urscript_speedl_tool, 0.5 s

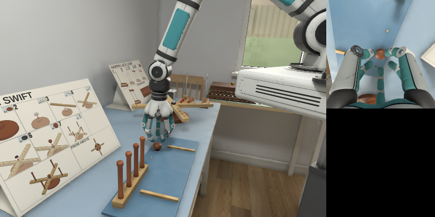R -7 360 773, 0 100 0, -58 0 81, 42, tips 0 -30 146, 27 -9 146, 17 23 147, -17 23 147, -28 -9 147. Camera 428, 1 31 95, 100 -4 0

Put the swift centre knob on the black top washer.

speedl(in_tool([-0.002, 0.002, 0.067, 0.00, 0.00, 0.00]), a=5)
rq_move(186)
set_thumb([0.000, 0.000, 0.000])
set_index([0.000, 0.000, 0.000])
set_middle([0.000, 0.000, 0.000])
set_ring([0.000, 0.000, 0.000])
set_little([0.000, 0.000, 0.000])
